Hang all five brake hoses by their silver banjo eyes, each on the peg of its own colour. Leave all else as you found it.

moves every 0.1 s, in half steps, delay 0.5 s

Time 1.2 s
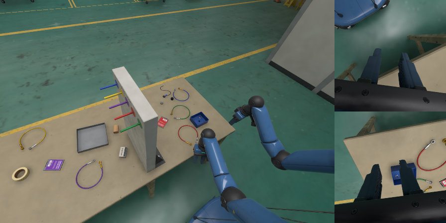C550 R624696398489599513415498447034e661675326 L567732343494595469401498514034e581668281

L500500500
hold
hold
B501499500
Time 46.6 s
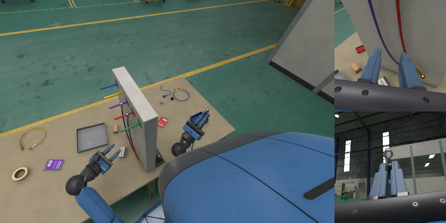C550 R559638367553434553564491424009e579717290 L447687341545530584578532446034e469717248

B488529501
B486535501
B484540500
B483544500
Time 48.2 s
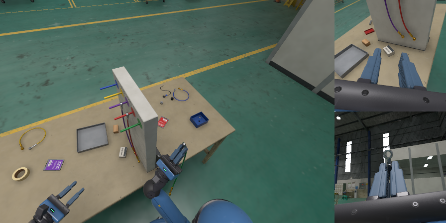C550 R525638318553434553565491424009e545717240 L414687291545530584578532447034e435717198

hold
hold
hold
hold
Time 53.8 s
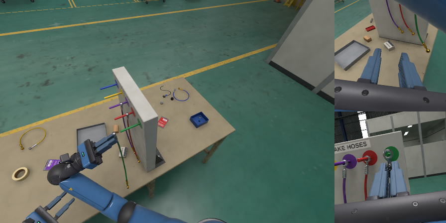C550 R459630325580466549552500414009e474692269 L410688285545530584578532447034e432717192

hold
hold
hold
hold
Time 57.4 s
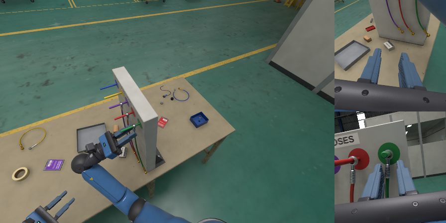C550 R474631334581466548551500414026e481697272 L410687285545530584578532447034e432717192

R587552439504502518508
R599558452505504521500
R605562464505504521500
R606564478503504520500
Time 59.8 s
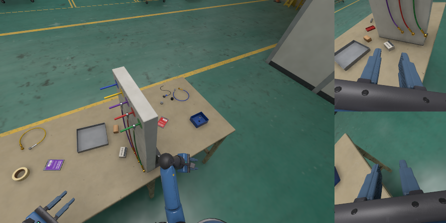C550 R558716336573567514494527404034e529716261 L410687285545530584578532447034e432717192

R467520594492506527500
R462510578490506520500
R462502563490506515500
R465498547491504512500
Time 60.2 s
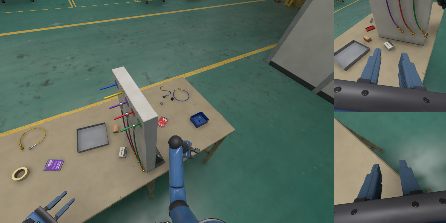C550 R558730359553584505482517403034e530708284 L410687285545530584578532447034e432717192

R471496532495502509500
R480496520498502506500
R488498510499502504500
hold
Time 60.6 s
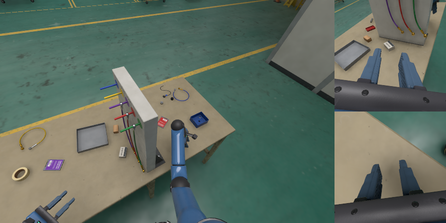C550 R550734378538592496475506403034e530695304 L410687285545530584578532447034e432717192

R499500502
hold
hold
hold
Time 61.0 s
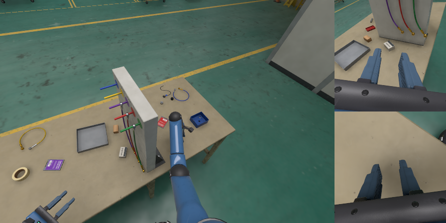C550 R544734384533594491473500404034e529688310 L410688285545530584578532447034e432717192

B500499501
B499498501
B497496502
B496494503
B496491504
B495490505
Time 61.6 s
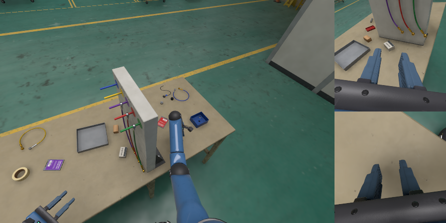C550 R544734384532594491473500404034e529688311 L410688285545530584578532447034e432717192

B494488506
B494486507
B493485508
B491483508
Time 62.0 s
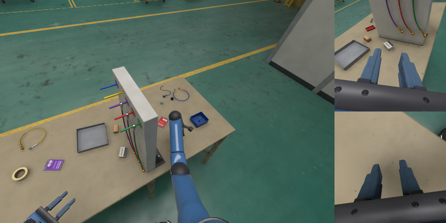C550 R545734385533594491473500404034e531688311 L411688285544530584579532447034e435717192

B490481509
B490480511
B489478511
B489476511
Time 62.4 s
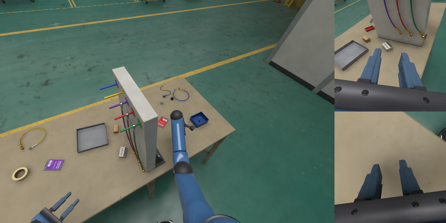C550 R547734387533594492475500403034e535688313 L416688284543530585580532449034e441717192

B488475513
B487473514
B486471514
B485470515
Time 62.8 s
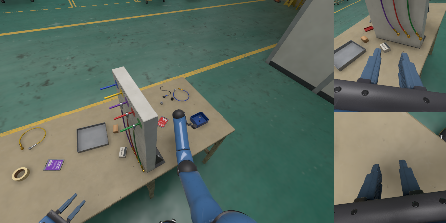C550 R551734390533594493478500402034e541688315 L423687283540530587581532451034e451717191

B484469516
B484467517
B484465517
B483464518
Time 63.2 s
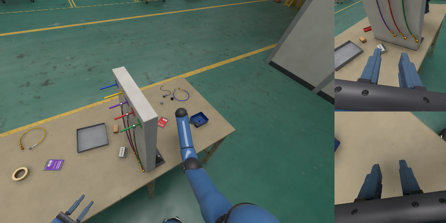C550 R556734394533594494482500402034e549688319 L432688282537530588583532455034e465717192

B482463519
B481462519
R501498498 B481460519
B481459520
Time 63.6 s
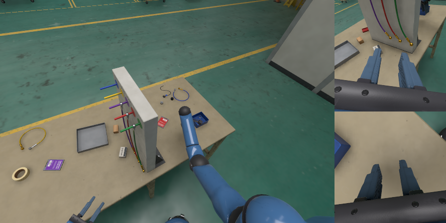C550 R562734399533594496487500401034e559688324 L444687281532530590585532459034e481717193

B480458521
B479457522
B479456522
B479456522
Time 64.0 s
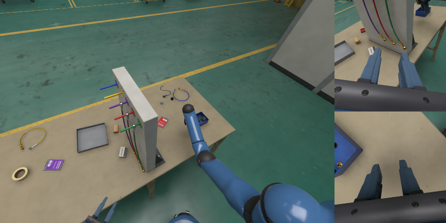C550 R568734405534594498493500400034e570688331 L457688281527530592588532464034e500717195

B478455523
B477453524
B477452523
B477452523
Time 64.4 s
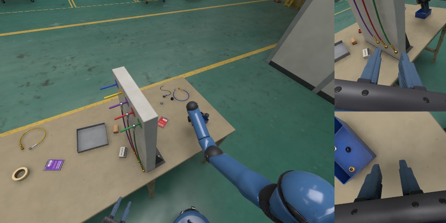C550 R575734413534594500499500400034e581688339 L472688281521530593590532470034e521717198

B477452524
B477451525
B477450525
B476450525
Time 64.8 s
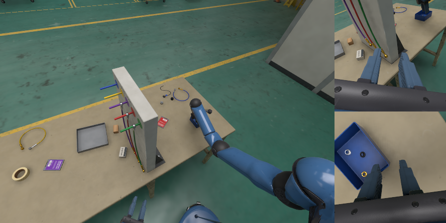C550 R581734422534594502507500400034e594688348 L488688283514530594592532476034e543717204

B476449525
B476449525
B476449526
B475449526
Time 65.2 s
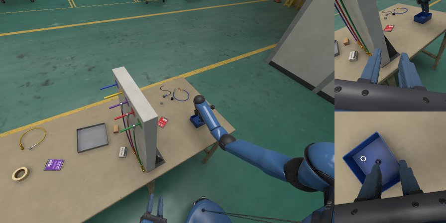C550 R588734432533594505514500401034e606688359 L506687286507530595593532483034e566717212

B475448526
B476449525
B476449525
B476449525
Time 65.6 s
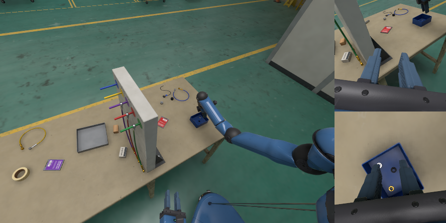C550 R594734442533594507522500402034e617688372 L523687291499530595594532491034e589717221

B475448526
B476449526
B476450525
B476450525
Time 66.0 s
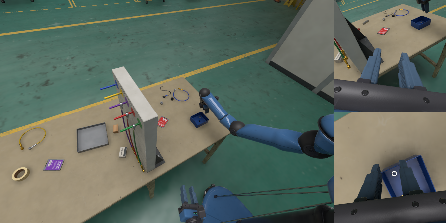C550 R599734454532594510529500404034e628688385 L541687297492530595595532498034e612717233

B476450525
B477451524
B477452524
B477452524
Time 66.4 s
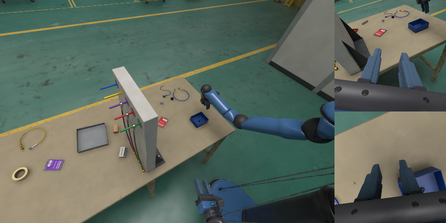C550 R603734465531594513537500407034e637688399 L557687305484530594595532506034e633717246

B477452524
B478453523
B478454523
B478455522
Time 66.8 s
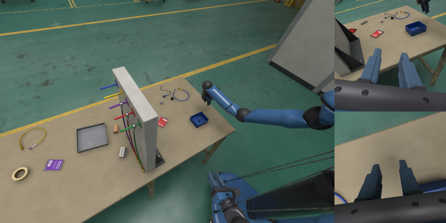C550 R606734477530594515544500410034e645688413 L573687313477530593594532513034e653717261

B479456522
B480458521
B480458521
B480459521
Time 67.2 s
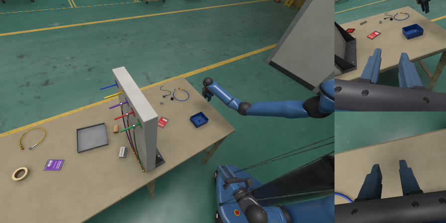C550 R608734488529594517550500414034e652688427 L587687322470530591593532520034e671717276

B481460520
B482462519
B482463518
B482464518
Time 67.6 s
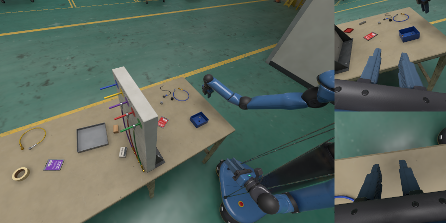C550 R610734498528594519556500417034e657688441 L599687332464530588591532526034e686717291

B483465517
B484467517
B485469516
B486470515
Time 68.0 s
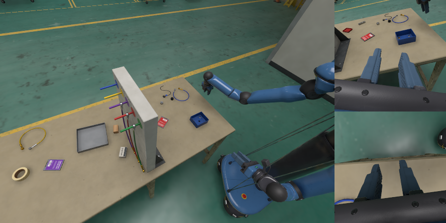C550 R610734508527594521561500421034e661688453 L610687341459530586589532531034e699717305

B486471514
B486473514
B487475513
B489476512
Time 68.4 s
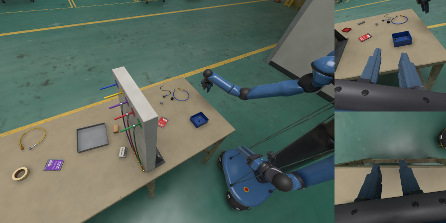C550 R610734516525594522565500424034e663688464 L619687350454530584588532536034e710717318

B489477511
B490480510
B491482509
B492483509
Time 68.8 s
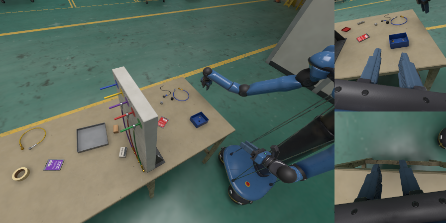C550 R610734523525594523568500427034e665688473 L626687357451530582586532540034e718717329

B492484508
B493486507
B494488506
B495490505
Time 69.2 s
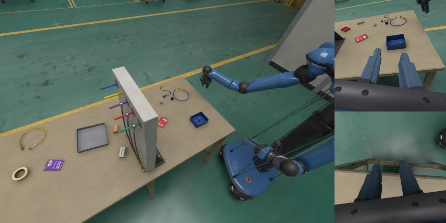C550 R609734528524594524571500429034e666688480 L631687363448530580585532543034e723717338

B496492504
B497494503
B498496502
B499497501
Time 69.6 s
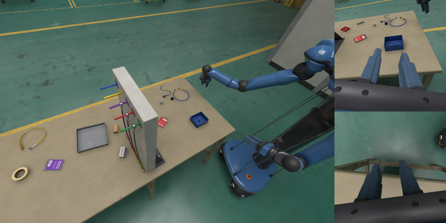C550 R609734532523594524573500431034e667688484 L634687367446530579584532545034e727717344

hold
hold
hold
hold
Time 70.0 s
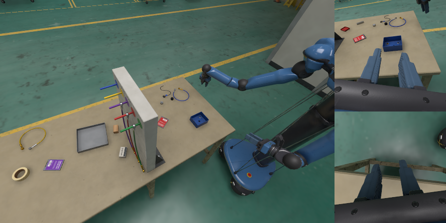C550 R608734534523594525573500432034e667688486 L636687369445530578583532546034e729717346

B500497503
B501489510
B502479519
B504469528
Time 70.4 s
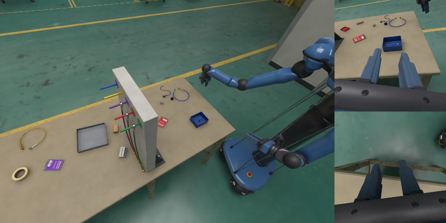C550 R608734534523594525573500432034e667688487 L636688369445530578583532546034e729717347

B505460536
B506453543
B507448549
B508444552
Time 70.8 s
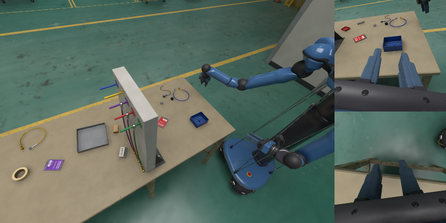C550 R605733533522594526575500434034e664688489 L637687369444530577582532548034e730717350

B509442554
B509442554
B508444552
B507447549
